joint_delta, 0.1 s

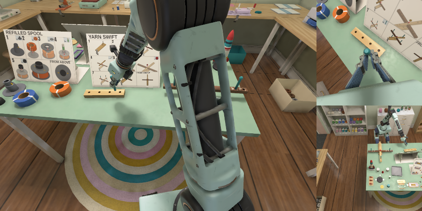R joints -20 26 -5 101 41 29 118, 606 248 131, 38 40 -83, 72 -69 0, 11. Torso joints 262. Base. Camera -2 122 598, 67 -11 -74, -16 -99 0

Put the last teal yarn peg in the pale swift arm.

R550446502577522499446489 B500500500
